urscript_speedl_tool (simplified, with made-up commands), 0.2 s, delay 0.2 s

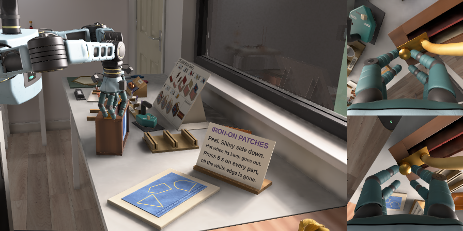R -198 439 1324, 0 100 0, 50 0 87, 21, tips 19 -19 131, 19 19 131, -19 19 131, -19 -19 131. L -229 438 1558, 0 100 0, -50 0 -86, 19, tips 19 17 131, 19 -18 131, -19 -15 130, -19 15 130. Base. Camera 603, 1 32 95, 100 -3 0

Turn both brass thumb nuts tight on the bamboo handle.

right: speedl(in_tool([0.002, -0.027, 0.000, 0.00, 0.00, 1.36]), a=5)
right: rq_move(249)
right: set_thumb([0.000, 0.017, -0.008])
right: set_index([0.000, -0.025, -0.013])
right: set_middle([0.000, -0.024, -0.011])
right: set_ring([0.000, 0.027, -0.011])
left: speedl(in_tool([0.008, -0.034, -0.002, -0.01, 0.00, 2.03]), a=5)
left: rq_move(249)
left: set_thumb([0.001, 0.001, 0.008])
left: set_index([0.000, -0.009, 0.008])
left: set_middle([0.000, -0.008, 0.009])
left: set_ring([0.000, 0.010, 0.009])
set_base([0.000, 0.000, 0.00])
